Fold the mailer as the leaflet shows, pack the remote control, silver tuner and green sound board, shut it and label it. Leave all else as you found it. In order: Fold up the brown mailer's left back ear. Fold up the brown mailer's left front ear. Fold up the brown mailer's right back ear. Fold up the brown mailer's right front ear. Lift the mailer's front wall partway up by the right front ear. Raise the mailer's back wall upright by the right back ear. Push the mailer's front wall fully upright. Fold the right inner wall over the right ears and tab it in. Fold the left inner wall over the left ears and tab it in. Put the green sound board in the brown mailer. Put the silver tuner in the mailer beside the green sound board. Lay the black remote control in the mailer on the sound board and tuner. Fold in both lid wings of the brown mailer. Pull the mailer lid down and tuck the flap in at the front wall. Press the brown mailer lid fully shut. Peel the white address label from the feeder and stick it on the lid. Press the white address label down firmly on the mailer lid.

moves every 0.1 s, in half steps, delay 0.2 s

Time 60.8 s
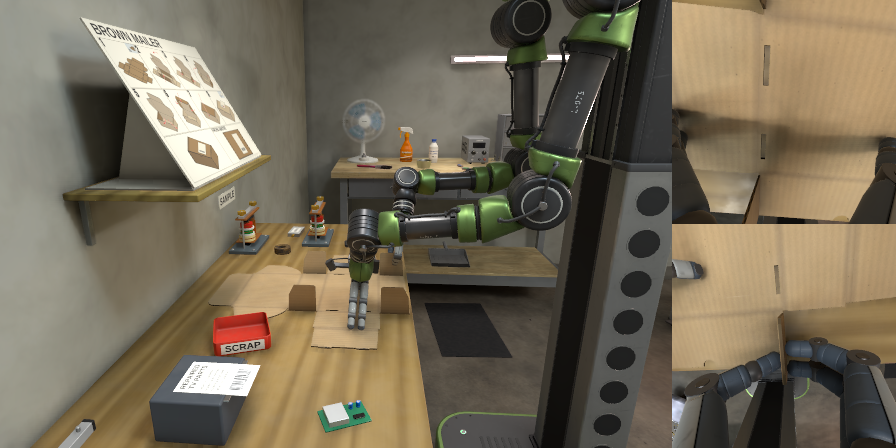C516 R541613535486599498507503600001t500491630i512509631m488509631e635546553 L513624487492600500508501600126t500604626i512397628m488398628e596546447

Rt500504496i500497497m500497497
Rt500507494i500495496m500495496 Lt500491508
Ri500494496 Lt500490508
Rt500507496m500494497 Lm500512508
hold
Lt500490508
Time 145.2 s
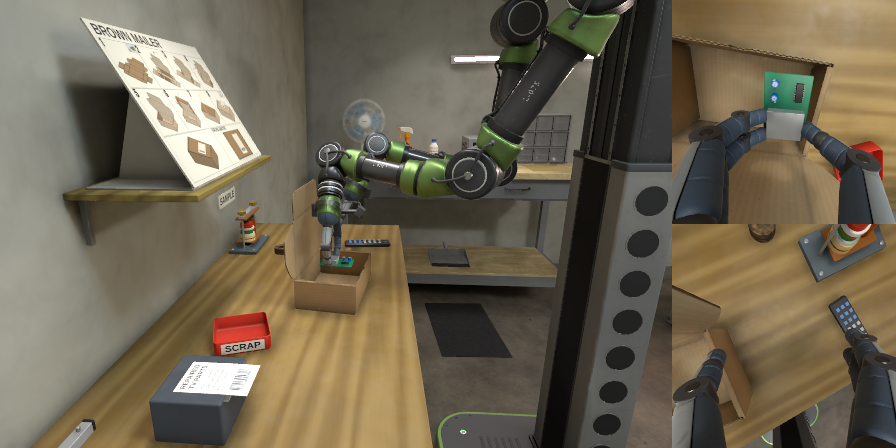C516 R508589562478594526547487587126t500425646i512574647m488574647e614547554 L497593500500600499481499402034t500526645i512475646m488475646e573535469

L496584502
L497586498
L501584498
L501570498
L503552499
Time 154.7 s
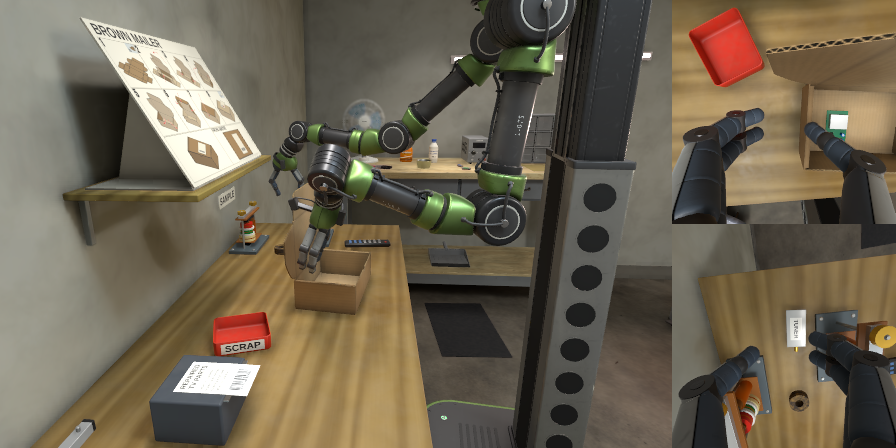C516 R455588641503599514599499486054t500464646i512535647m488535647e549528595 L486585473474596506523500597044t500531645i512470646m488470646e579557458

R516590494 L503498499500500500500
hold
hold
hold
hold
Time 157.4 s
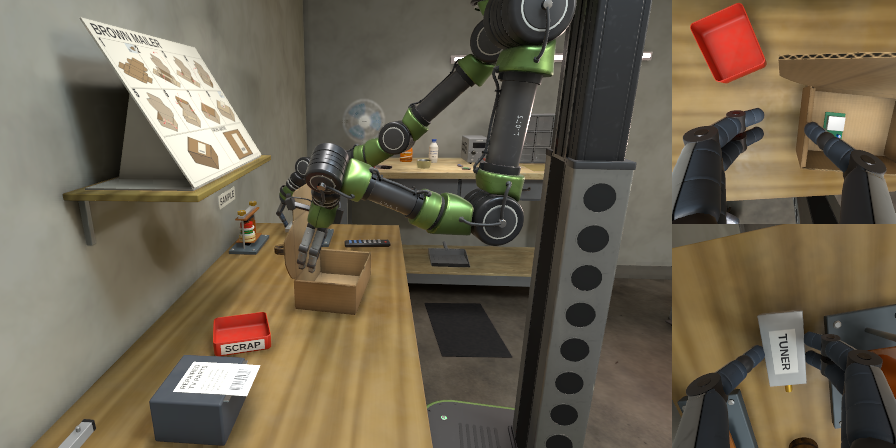C516 R460613639502599514599500483040t500471645i512529647m488530647e550529595 L486585473475597506522500597044t500531645i512470646m488470646e579557458

Ri500486497m500487497
hold
hold
R504494498
R505494496
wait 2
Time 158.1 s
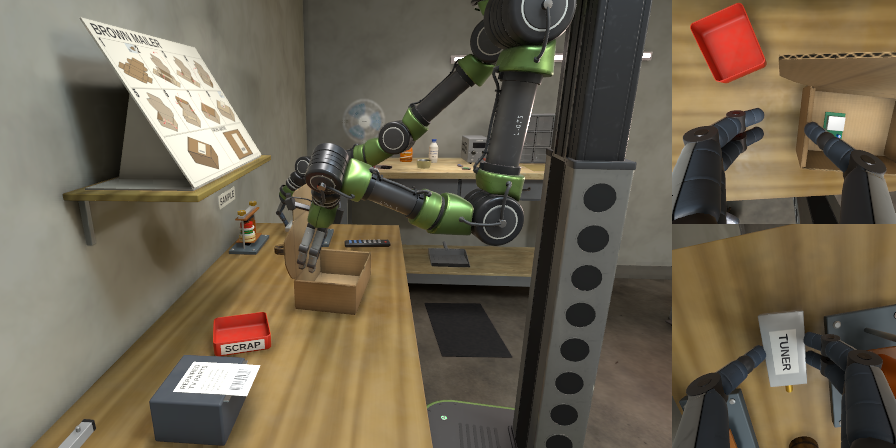C516 R459612639502599514599500483039t500472645i512529647m488529647e551529594 L486585473475597506522500597044t500531645i512470646m488470646e579557458

hold
hold
R483474470492498505500
R468452439485496509500
R458434409479492510500
R465432395477490509500
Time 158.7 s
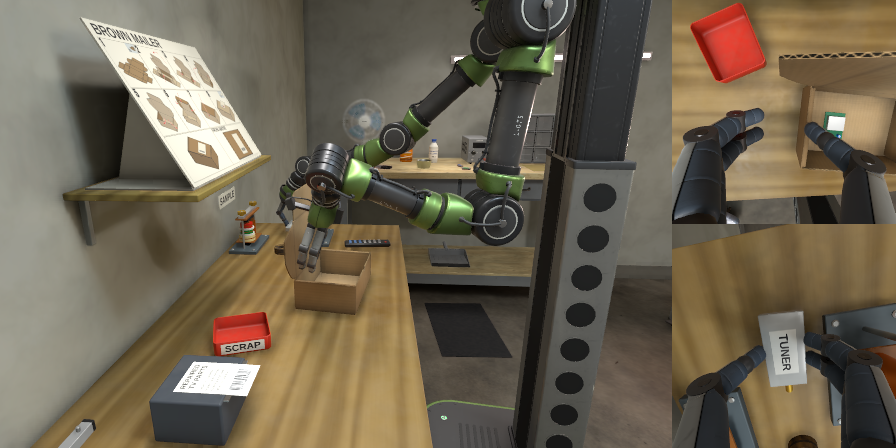C516 R458611637501599512599501483039t500472645i512529647m488529647e551530593 L486585473475597506522500597044t500531645i512470646m488470646e579557458

R478436386477486507500
R493440384478484505500
R512446382479480503500
R530452382481478500500
R550460385485474498500
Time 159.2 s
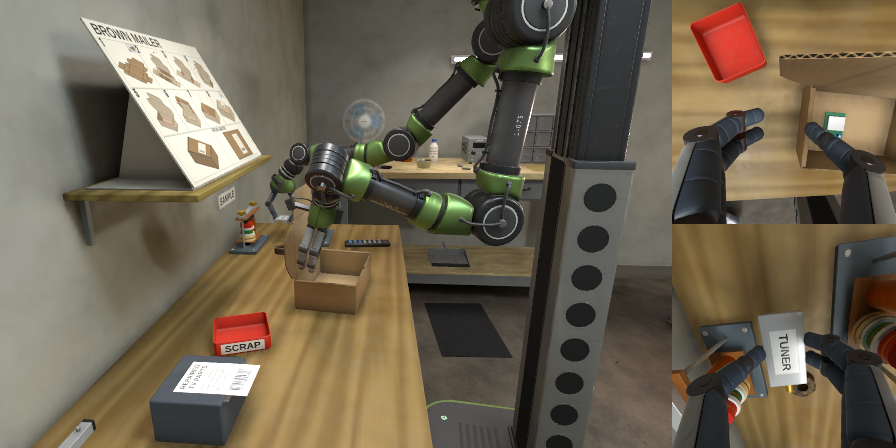C516 R452598615495600497600504491039t500472645i512529647m488529647e555536586 L486585473475597506522500597044t500531645i512470646m488470646e579557458

R564464389489472495500
R579472399492470495500
R591478406495470492500
R604484419499470490500
R613488427503468488500
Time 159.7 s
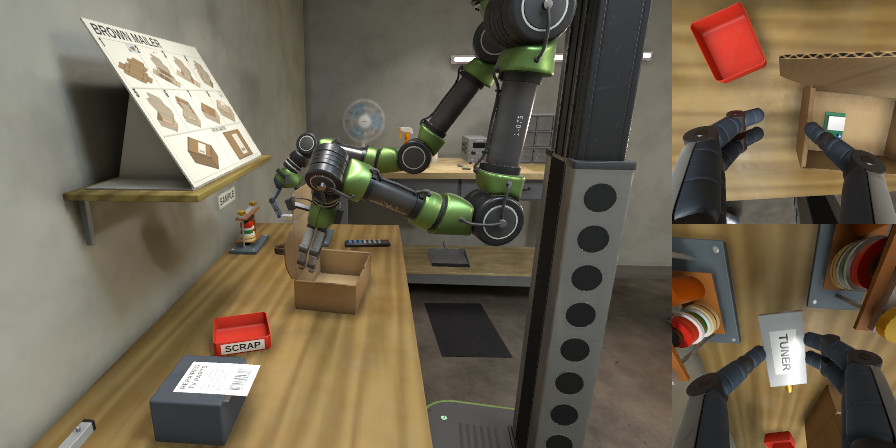C516 R463590592499599487599503510039t500472645i512529647m488529647e566545578 L486585473475597506522500597044t500531645i512470646m488470646e579557458

R620492439508468488500
R624496447510466488500
R627500453513466487500
R628500456516462486500
R626502452519456489500
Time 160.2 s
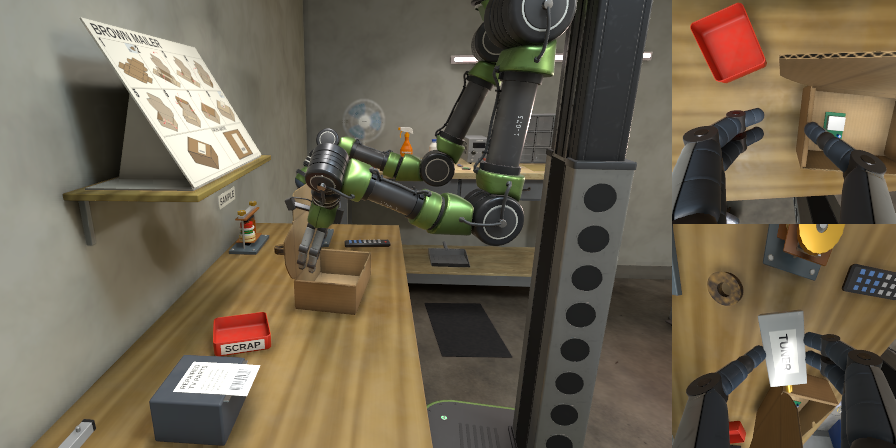C516 R486589578508599492595495531039t500472645i512529647m488529647e583553572 L486585473475597506522500597044t500531645i512470646m488470646e579557458

R619500443520450491500
R600498421514442497500
R575494401508436503500
R547492383500434507500
R526490374495438511500
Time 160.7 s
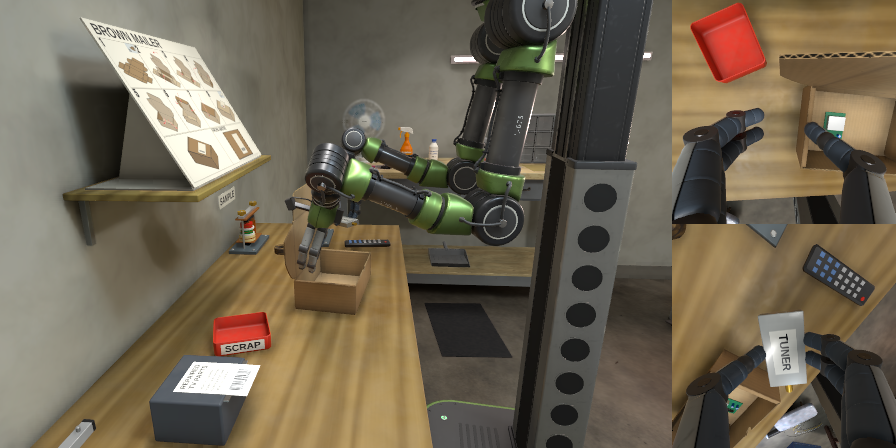C516 R510589566513599508579484560039t500472645i512529647m488529647e600556567 L486585473475597506522500597044t500531645i512470646m488470646e579557458

R507490369490442512500
R499494369487448513500
R489500369486450515500
R479508373486454517500
R463522386492460521500
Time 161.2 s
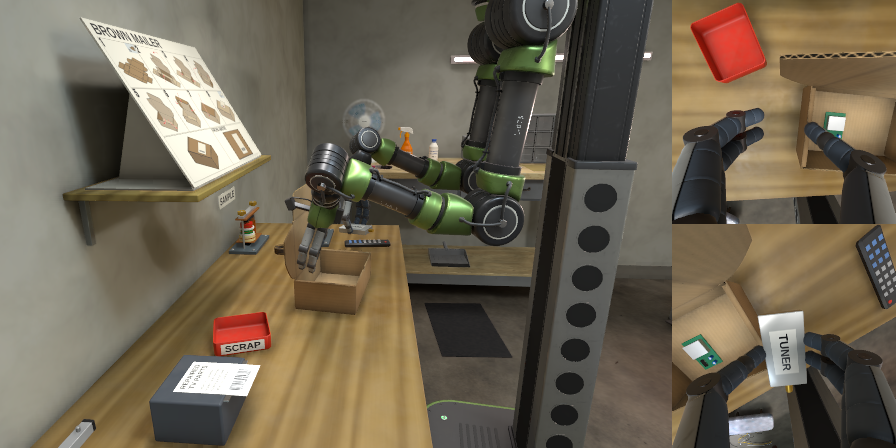C516 R513587540501600508548492588039t500472645i512529647m488529647e601557565 L486585473475597506522500597044t500531645i512470646m488470646e579557458

R450540404498466522500
R454560438
R468576468501488510500
R484584492
R492588502
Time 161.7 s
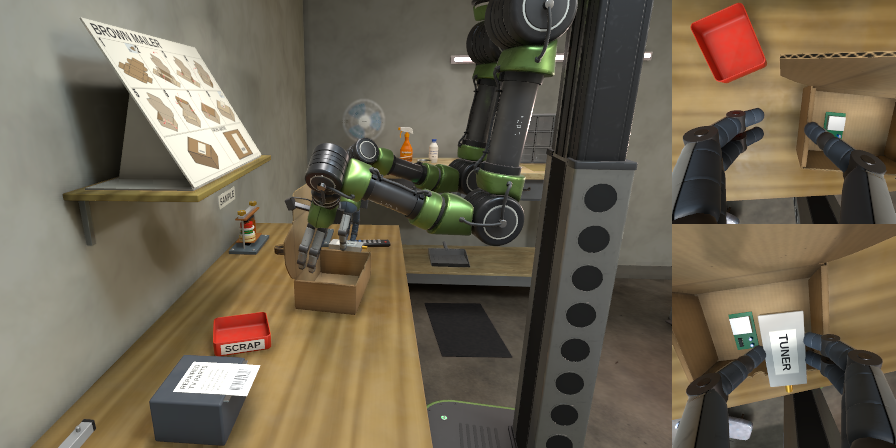C516 R505594520488599504525499597039t500472645i512529647m488529647e596556562 L486585473475597506522500597044t500531645i512470646m488470646e579557458

R497588505
R501586503
R502570501
R502552501
R502528501
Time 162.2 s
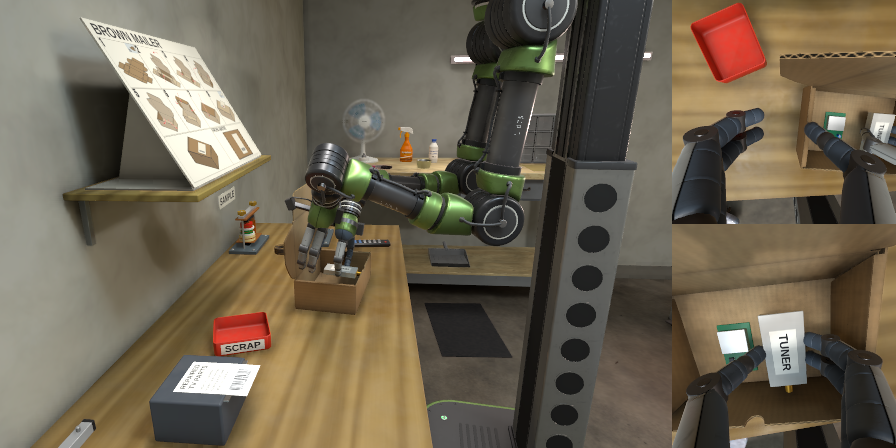C516 R503612520487599504524500597039t500472645i512529647m488529647e597556562 L486585473475597506522500597044t500531645i512470646m488470646e579557458

hold
hold
hold
R502502501t500508498i500493498m500494498
Rt500501500i500500501m500500501
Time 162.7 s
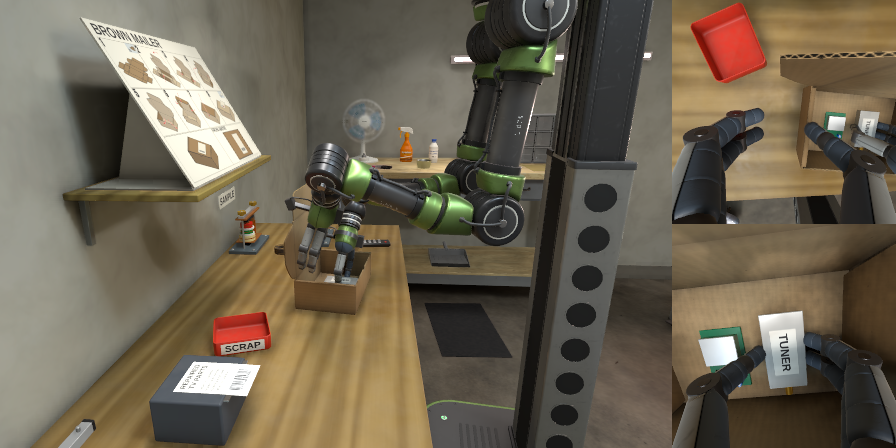C516 R503617520487599504524500597039t500472645i512529647m488529646e597556562 L486585473475597506522500597044t500531645i512470646m488470646e579557458

Rt500499500i500502500m500501500
Rt500497500i500503500m500503500
Rt500496500i500504500m500504500
Ri500503500
Rm500504501
hold
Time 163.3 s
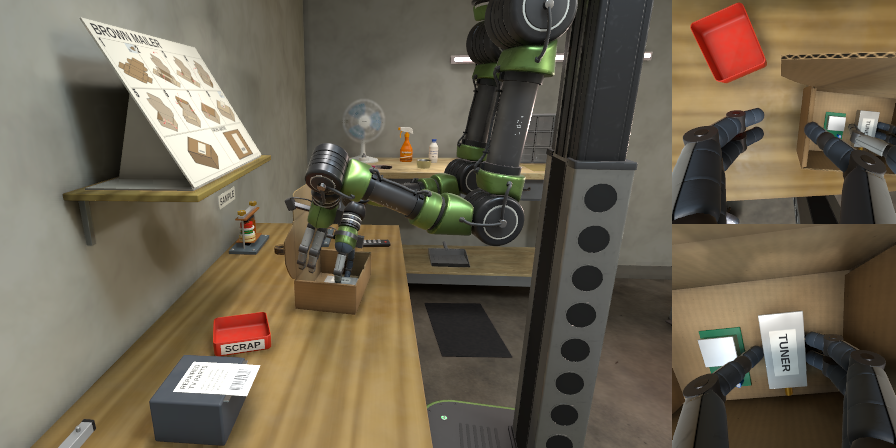C516 R503618520487599504524500597047t500468645i512533647m488532646e597556562 L486585473475597506522500597044t500531645i512470646m488470646e579557458

R503490502m500504501
R502472501m500504500
R503442499m500502500
R506412499t500499500m500499500
R508390498m500498500
